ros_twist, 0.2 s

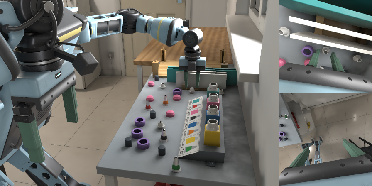R 340 -314 271, 0 0 -100, 0 -100 0, 110. L 529 475 43, 0 -2 -100, 100 -3 0, 36. Base. Camera 581 -666 515, -23 88 -41, 97 23 -5

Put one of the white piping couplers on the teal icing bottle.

right_twist: {linear: {x: 0.000, y: 0.000, z: 0.000}, angular: {x: 0.00, y: 0.00, z: 0.00}}
right_gripper: {position: 0.110}
left_twist: {linear: {x: 0.000, y: 0.001, z: -0.041}, angular: {x: 0.00, y: 0.00, z: 0.00}}
left_gripper: {position: 0.036}
cmd_vel: {linear: {x: 0.000, y: 0.000}, angular: {z: 0.00}}
